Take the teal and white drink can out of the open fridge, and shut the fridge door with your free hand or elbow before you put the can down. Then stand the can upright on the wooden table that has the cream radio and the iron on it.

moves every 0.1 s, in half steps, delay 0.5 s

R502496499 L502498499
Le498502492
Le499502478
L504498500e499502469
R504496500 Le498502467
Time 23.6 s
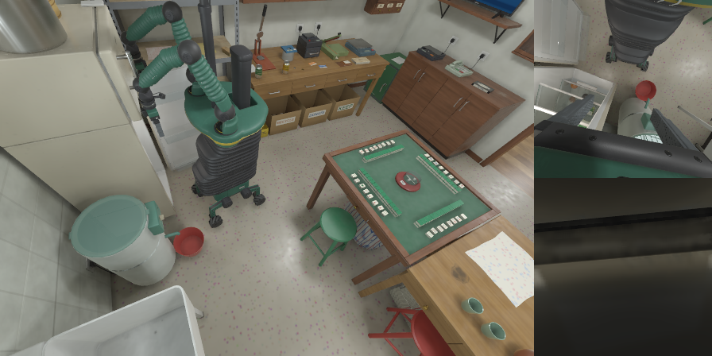C553 R325718583500600500446500584110e394612579 L367729495500600500554500416110e432617492

Le499504464
Le497508461
Le496510459
Le497512456
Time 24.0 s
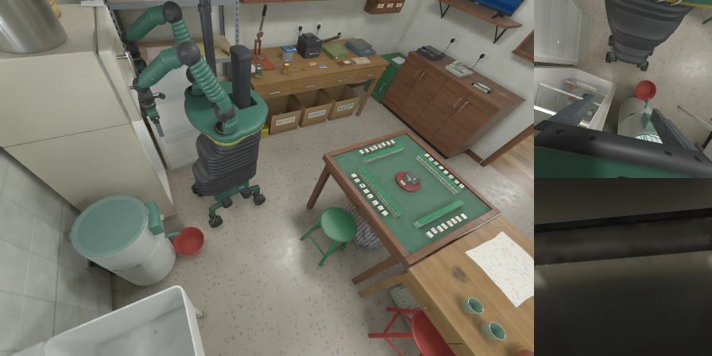C553 R325717583500600500446500584110e394612579 L366729495500600500554500416110e431617490

Le495514453
Le493518449
Le492522443
Le491528441
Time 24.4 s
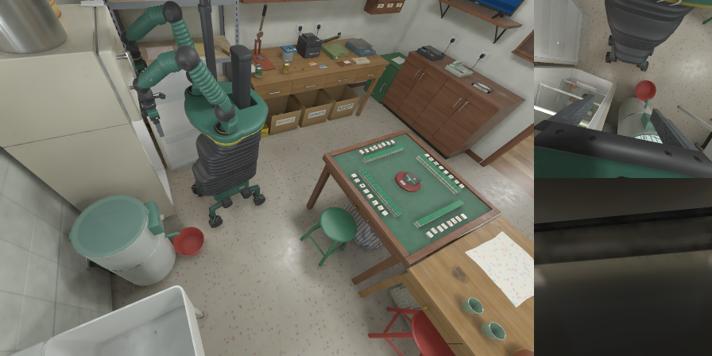C553 R325717584500600500446500584110e394612579 L367729495500600500554500416110e431618482

Le489532438
Le486540437
Le485546435
Le483556434
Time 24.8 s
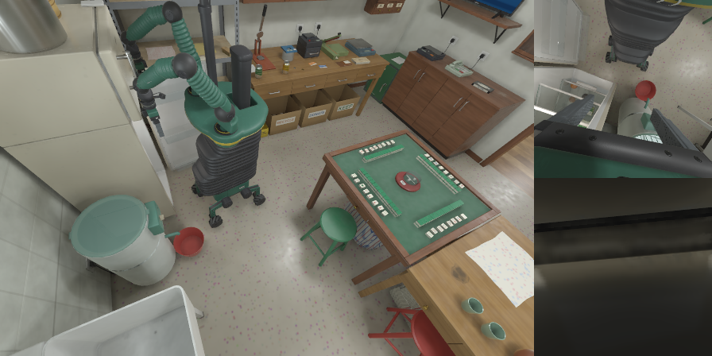C553 R325717584500600500446500584110e394612579 L367729495500600500554500416110e430621472

R504496500500500500460 L508502502e486552444
R505492502500500500460 L524512507e496528468
R509488504500500500460 L544524517e508502489
R513482507501500502460 L556536529498502505500e514488501
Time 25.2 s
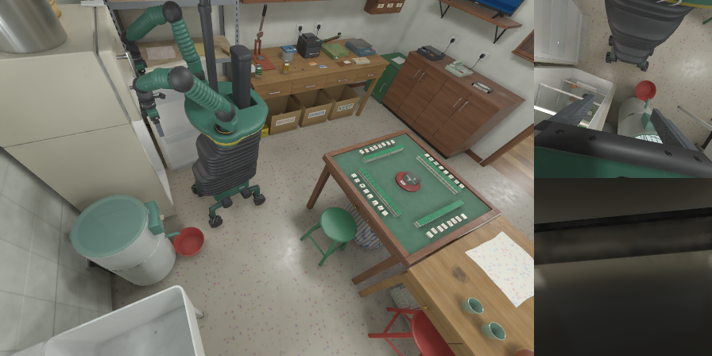C553 R325717584500600500446500584110e394612579 L367729495500600500554500416110e428627459

R514480508501500502460 L550542537499504514500
R514478508500500500460 L508532536501508522500
R513480507500500500460 L468518533500510530500
R510480506500500500466 L446510534499510532500e485488531
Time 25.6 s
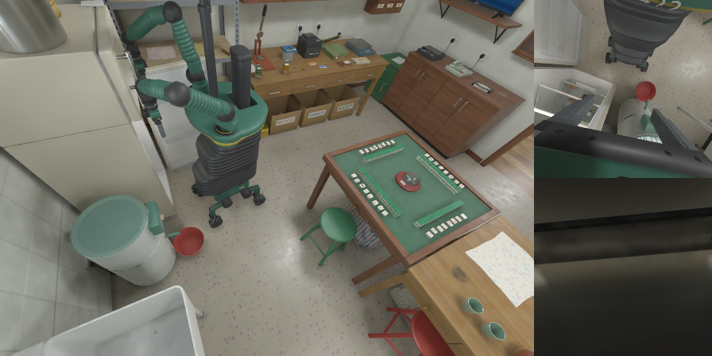C553 R325717584500600500446500584085e394612579 L370731496500600500554500416110e425637448

R511480508 L441508534500510534500e481490533
R514480508 L441506534500512534500e480490534
R515478508 L443504533498512535500e478492535
R515478506 L443504533498510535500e471502530
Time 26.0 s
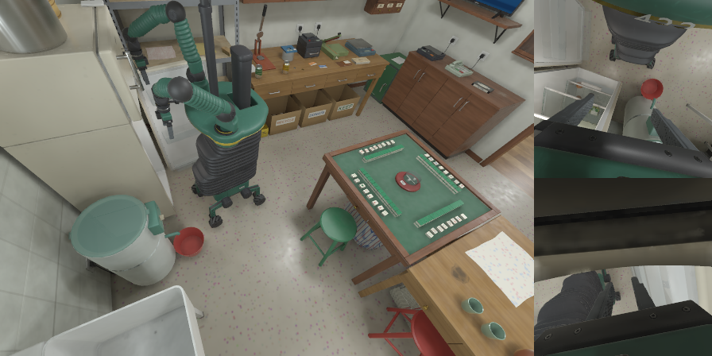C553 R328713585500600500446500584027e398611578 L375739504488599500550506413110e427633451

R513480507 L443502533500510534500e465516519
R513480507 L442502531500512534500e457532505
R513480507 L442502531499512537500e449554489
R513478507 L443502533499510537500e445564487
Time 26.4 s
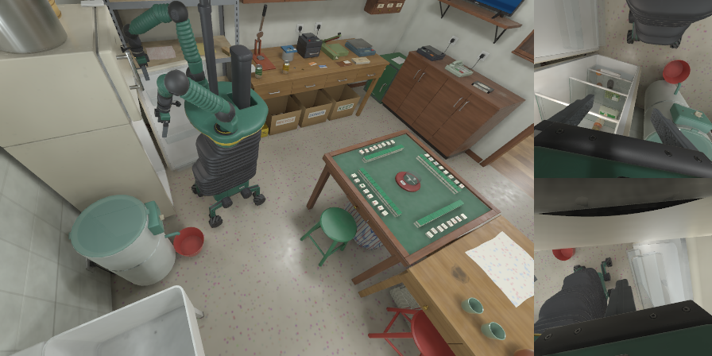C553 R330709587500600500446500584000e402611578 L362742511464593501540516410110e423631458

R513480507 L445500532500510534500
R512484505 L455498527500508530500
R509488504 L468498517499504523500
L483498507
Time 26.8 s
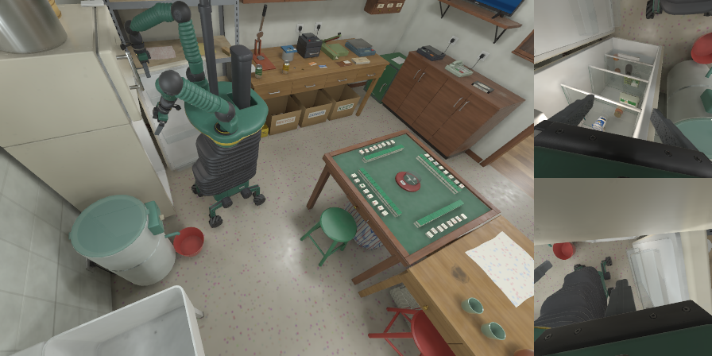C553 R333705589500600500446500584000e405610577 L350743519443582505527524407110e416634463

R504494500
R504496500
hold
hold
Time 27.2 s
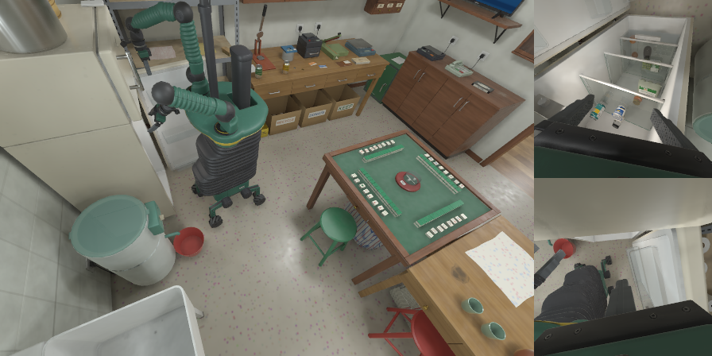C553 R334702590500600500446500584000e408610577 L339744526427568510515529406110e405646461

hold
R505494497 L504496498
L505494497
hold
hold
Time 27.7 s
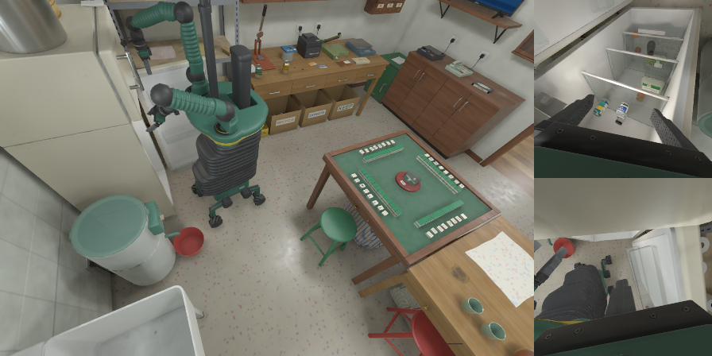C553 R335702590500600500446500584000e409610577 L338744526425566509514530405110e403649462

hold
E502500
E514499
E534497
E560494
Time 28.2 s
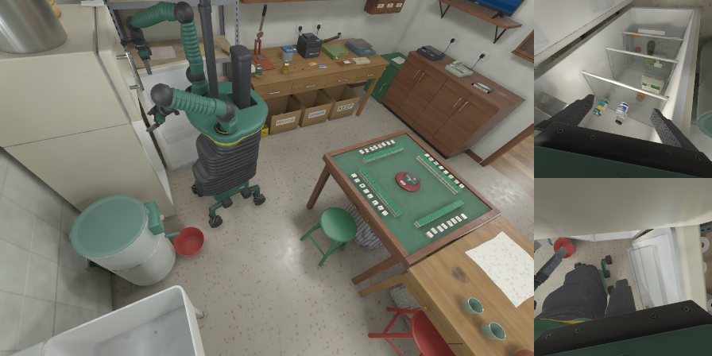C553 R335701590500600500446500584000e409610576 L338744526425566509514530405110e404649461

E586491
E610489
E631487
E649485
R504496500 E662484
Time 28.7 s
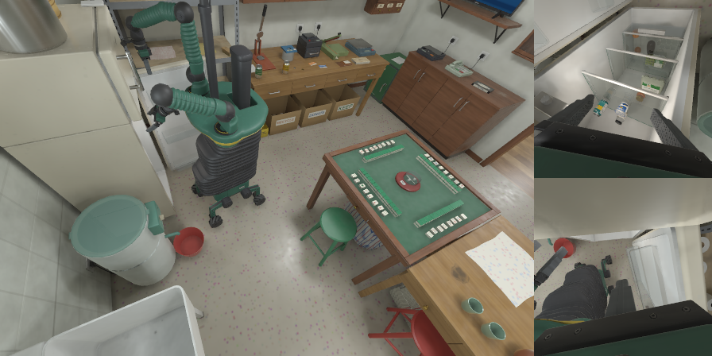C553 R335701590500600500446500584000e409610576 L338744526425566509514529405110e404649461

E670483
E672483
E670483
E663484
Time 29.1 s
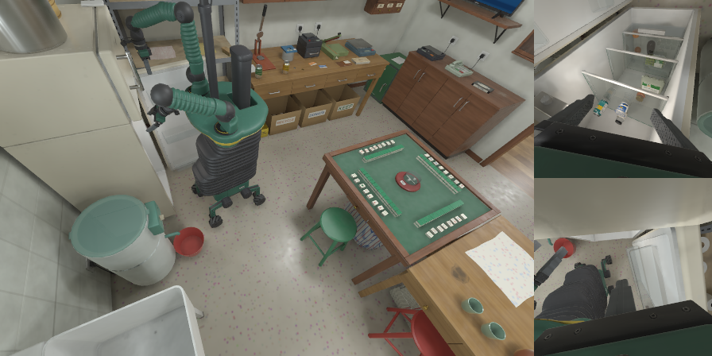C553 R335701590500600500446500584000e409610576 L338744526425566509514529405110e404649461

E652485
E635487
E615489
E591491
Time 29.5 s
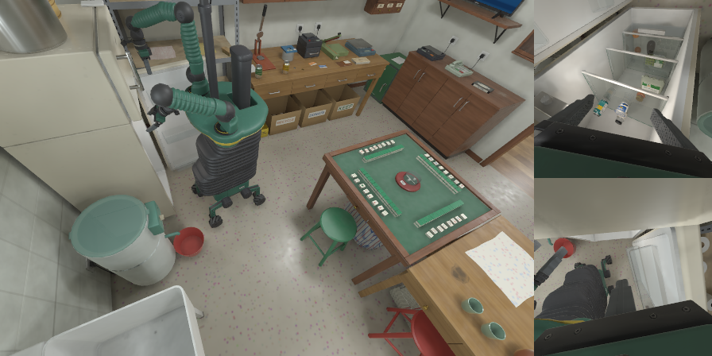C553 R335701590500600500446500584000e409610576 L338744526425566509514529405110e404649461

E564493
E537496
hold
hold
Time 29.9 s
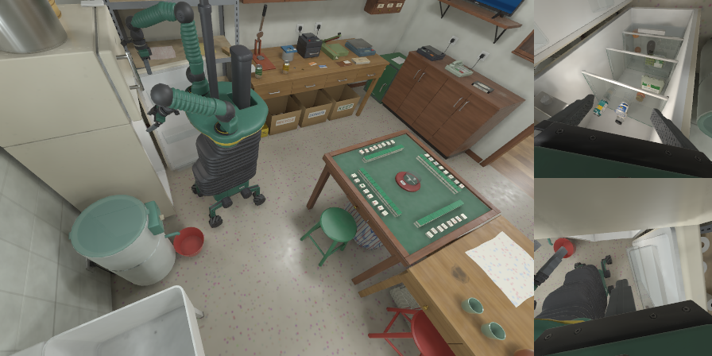C553 R335701590500600500446500584000e409610576 L338744526425566509514529405110e404649461

hold
hold
hold
hold
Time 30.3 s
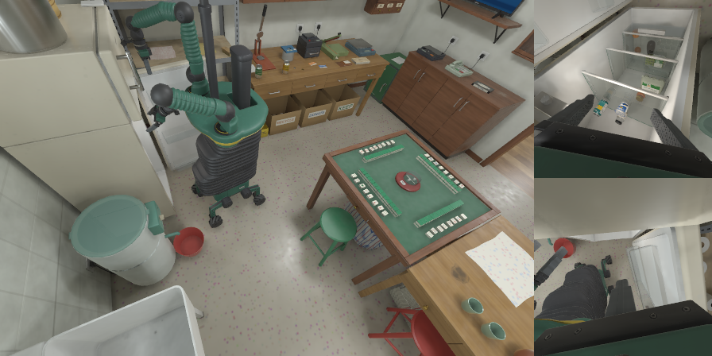C553 R335701590500600500446500584000e409610576 L338744526425566509514529405110e404649461

B499500499
B494501492
B486502478
B476504463
B467506451
B460508441
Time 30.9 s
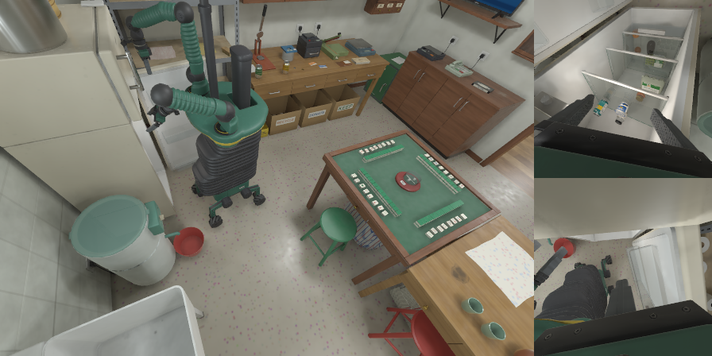C553 R335701590500600500446500584000e409610576 L338744526425566509514529405110e404649461

B456509434
B454509431
B455509432
B458508437
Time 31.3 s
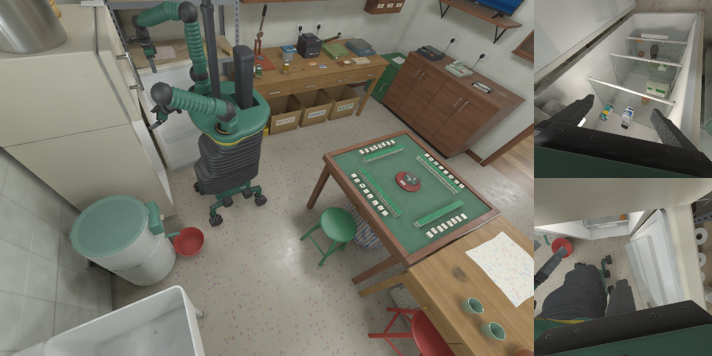C553 R343702599500600500452500588000e417610581 L342744535426566514508530405110e404649467

B464507445
B471505457
B481503471
B491501486
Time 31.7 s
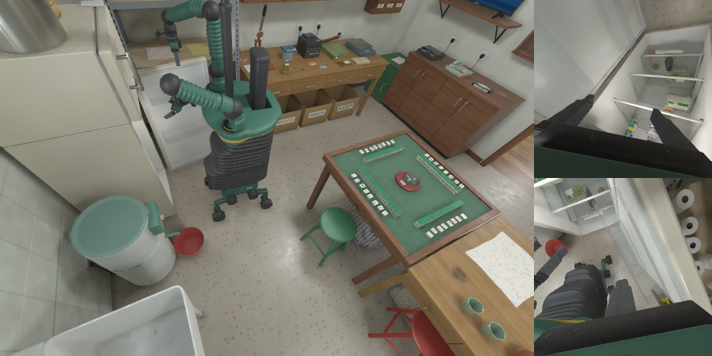C553 R376701626500600500470500595000e444610593 L362744563430566528489529405110e408649483

B497499492
B496495486
L500498502500502500500 B493491474
B489487461
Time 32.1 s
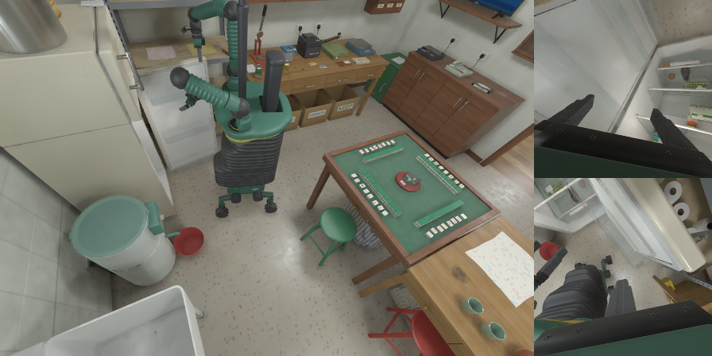C553 R407701642499600500487500599000e467610599 L382744583436565540473529408110e414649496

B485484451
B482482442
L501498504 B480481434
B478479429
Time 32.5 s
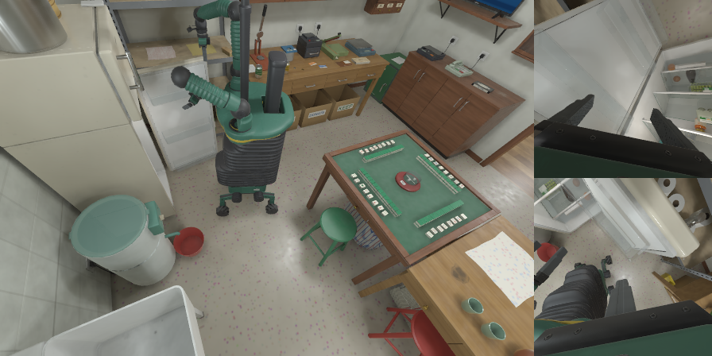C553 R412701646500600500491500600000e472610601 L385744588438566543469530410110e415649501

B477478426
B477478426
B478478427
B479479431
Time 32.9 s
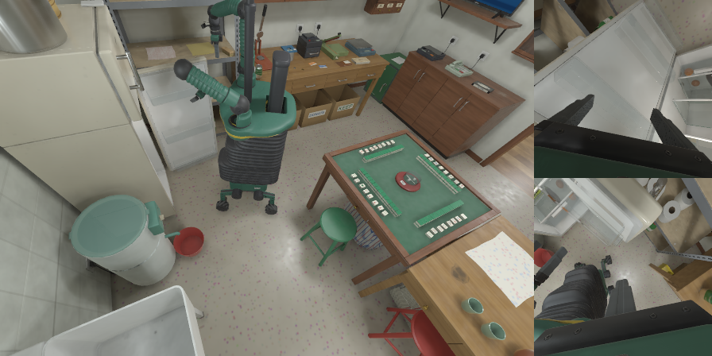C553 R434701665500600500506500600000e486610610 L398744611445566552455530416110e414649520

B480481437
B483483444
B487486454
B490489465
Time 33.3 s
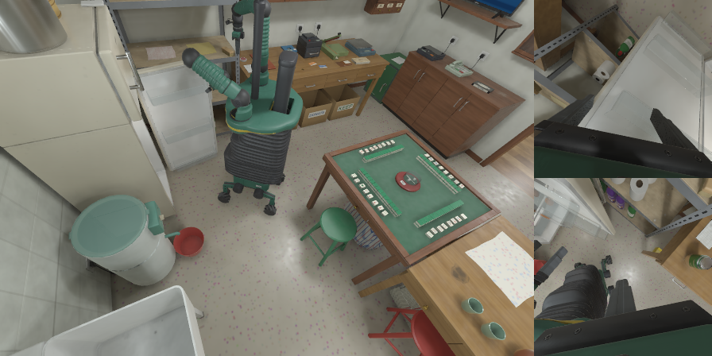C553 R470701685500600500528500596000e508610620 L423744641458566563438529428110e418649549

B493493477
B497497490
hold
hold
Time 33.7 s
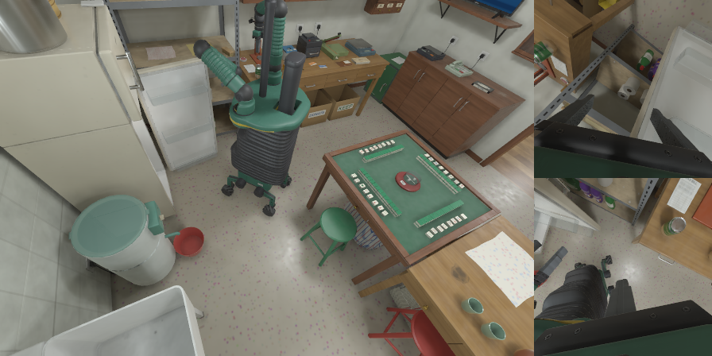C553 R505701697500600500547500589000e529610625 L450744662471566570424529441110e427649572

hold
hold
hold
hold
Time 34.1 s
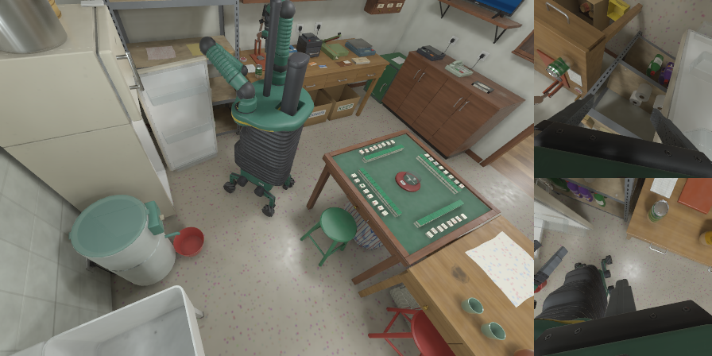C553 R518701699500600500553500585000e538610625 L461744669476566572420529447110e431649581

R500500497
R500502497 L500496497
R501504496e500510500 Le502500494
R501508496e500516500 Le505502491
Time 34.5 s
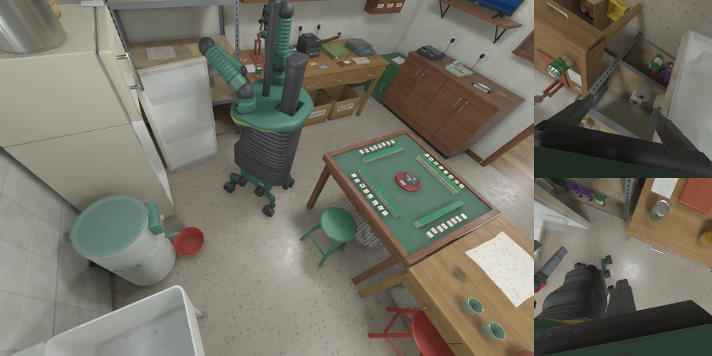C553 R518701698500600500553500585000e537610625 L461744668477566572420530447110e431649581

R501512496e500518500 Le506502489
R500514497e499518502 Le506500489
R500518497e499522502 Le509502489
R501520498e500524500 Le508502486
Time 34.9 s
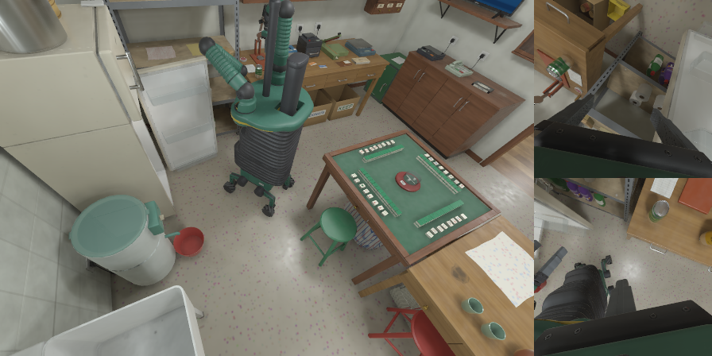C553 R518702699500600500553500585000e537610626 L461744668477566572420529447110e431649581

R502522497e500526500 L500496497e509504485
R502524497e500530500 Le511504483
R501528496e500532500 Le515504481
R500530497e502534501 Le516506479
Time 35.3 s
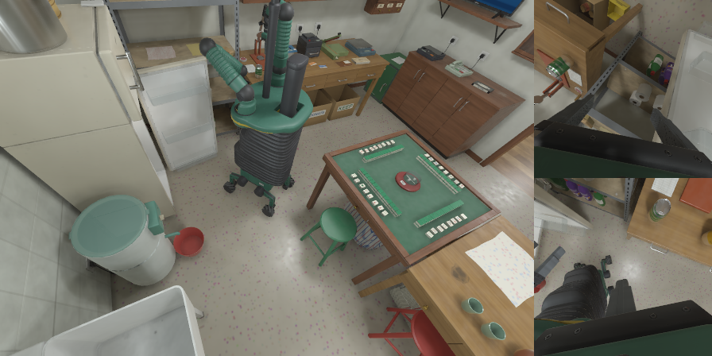C553 R518705698500600500553500585000e537614626 L461744668477566572420529447110e432649579

R500532497e502536501 Le517506478
R500534497e499538502 Le518508476
R502536497e499540502 L500496497e520508475
R502538497e500540500 Le522510474
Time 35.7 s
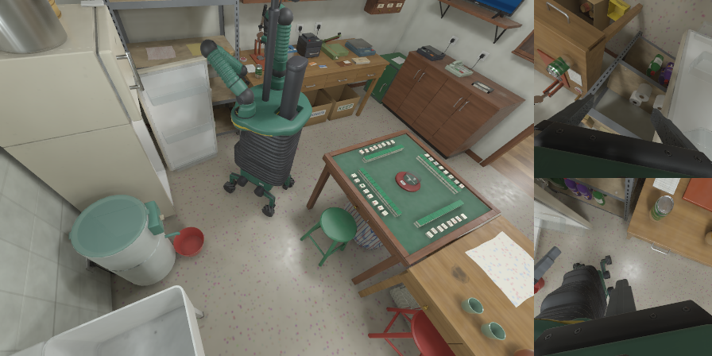C553 R518711698500600500553500585000e537620626 L461744668477566572420529447110e434650576

R500540497e499542502 Le524510473
R500540497e499542502 Le525512474
R501542498e499542502 Le525514474
R502542497e502542501 Le528514474
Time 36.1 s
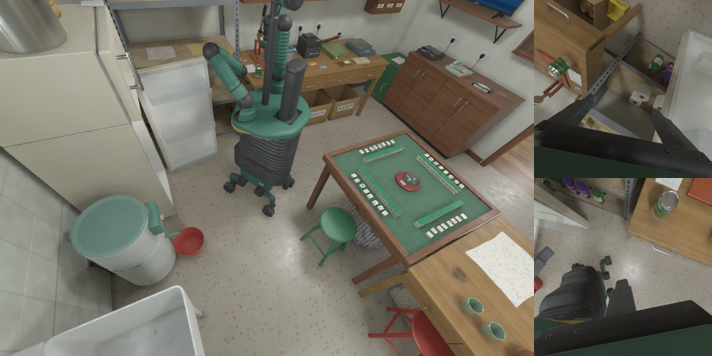C553 R518719698500600500553500585000e537628626 L461744668477566572420529447110e438651571

R501542496e502542501 Le528516474
R500542497e499542502 Le528518474
R501542498e499542502 Le528520474
R500540497e500542500 Le527522475
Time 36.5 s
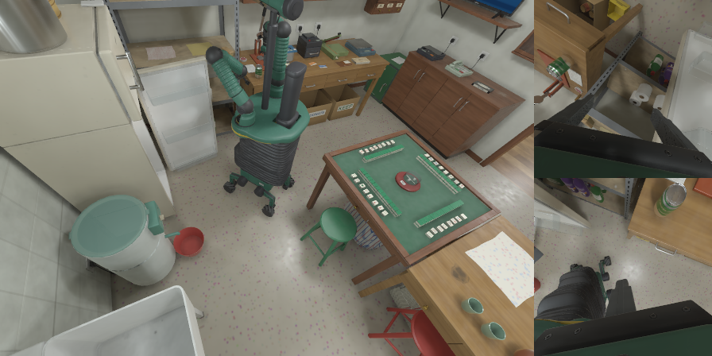C553 R518728698500600500553500585000e537636626 L461744668477566572420529447110e443653565

R500538497e500542500 Le526524477
R500536497e500542500 Le523528477
R501538498e500542500 Le516532479
R501538498e500542500 Le507536481
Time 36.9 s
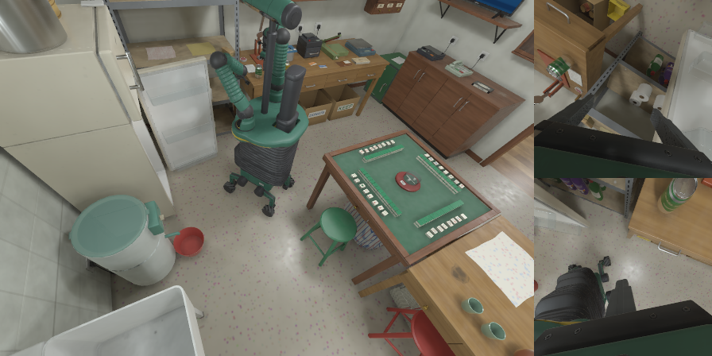C553 R518738698500600500553500585000e537646626 L461744668477566572420529447110e449657559

R500538497e500542500 Le501540483
R500538497e500542500 Le494542485
R501536498e500540500 Le490544487
R501536498e501540498 Le489544489
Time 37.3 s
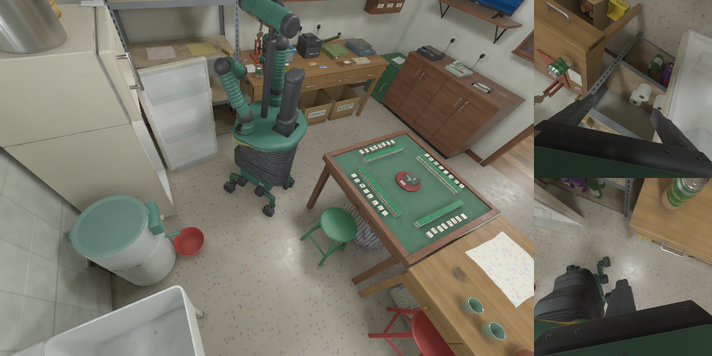C553 R518747698500600500553500585000e537655626 L461744668477566572420529447110e455662554

R501534496e500540497 Le487546490
R501530496e500540497 L501498498e488546493
R501528498e500540497 Le489546494
R501526498e501538498 Le492542494
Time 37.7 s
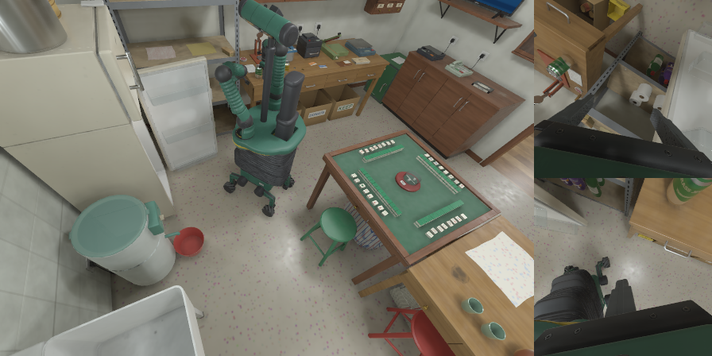C553 R518756698500600500553500585000e537664626 L461744668477566572420529447110e455671550

R502524497e501530498 Le494534495
R501522496e500524500 Le496526499
R500520497e499520502 L501498498e498522499
R501516498e499518502 Le498520499
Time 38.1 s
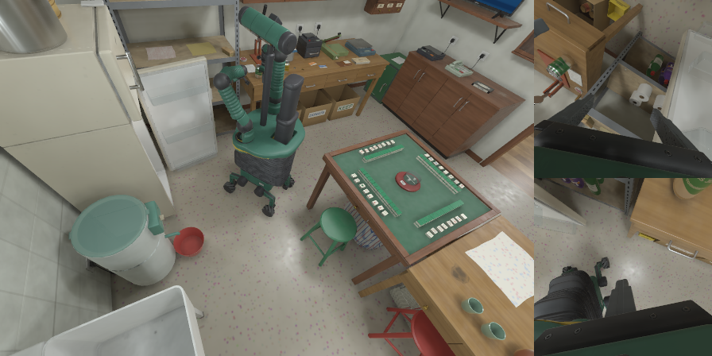C553 R518764698500600500553500585000e537672626 L461744668477566572420529447110e452680547

R501512498e500516500 Le498516499
R501510498e500512500
R501508498e500510500
hold
